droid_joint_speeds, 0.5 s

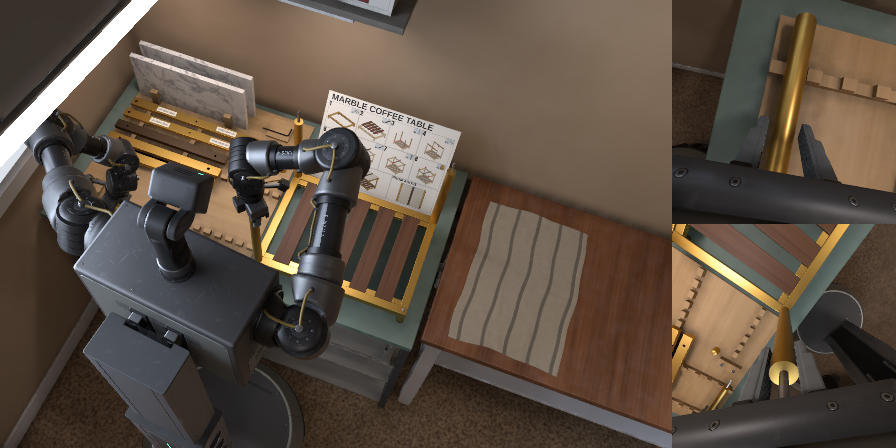R joints 105 -9 -107 108 -68 8 63, 386 45 313, 1 -1 -100, -60 -80 0, 26. L joints 68 55 -124 94 -58 -33 48, 349 547 46, -4 42 -91, 100 9 0, 35. Torso joints 869. Base. Camera -343 -457 1849, 46 17 -87, 44 -90 5

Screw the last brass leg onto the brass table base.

[-0.03, 0.00, 0.03, -0.02, -0.05, 0.00, 2.01, 0.89, -0.05, -0.04, 0.00, -0.08, 0.06, 0.02, -0.03, 1.00, 0.000, 0.000, 0.000, 0.000]
